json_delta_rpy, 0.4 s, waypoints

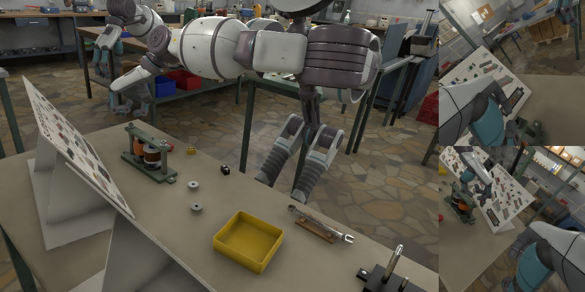R 572 -530 203, 0 0 -100, 94 34 0, 44, tips 21 26 153, 30 90 154, 6 91 155. L 692 -226 145, 0 0 -100, -77 64 0, 6, tips 24 -40 133, 27 -77 135, 9 -55 93. Base. Camera 1152 532 514, -67 -57 -47, -67 74 7

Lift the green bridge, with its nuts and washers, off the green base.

{"right": {"position": {"x": 0.1, "y": 0.2, "z": 0.0}, "rotation": {"roll": 0.2, "pitch": 0.0, "yaw": -0.6}, "thumb": {"thumb_x": 0.0, "thumb_y": 0.1, "thumb_z": 0.0}, "index": {"index_x": 0.0, "index_y": -0.1, "index_z": 0.0}, "middle": {"middle_x": 0.0, "middle_y": -0.8, "middle_z": 0.0}}, "left": {"position": {"x": 1.0, "y": -0.9, "z": -6.5}, "rotation": {"roll": -0.1, "pitch": 0.1, "yaw": -9.4}, "thumb": {"thumb_x": 0.0, "thumb_y": 0.0, "thumb_z": 0.1}, "index": {"index_x": 0.0, "index_y": -0.2, "index_z": 0.1}, "middle": {"middle_x": 0.0, "middle_y": -0.1, "middle_z": 0.4}}, "base": {"forward": 0.3, "left": 0.3, "turn_left": 0.0}}
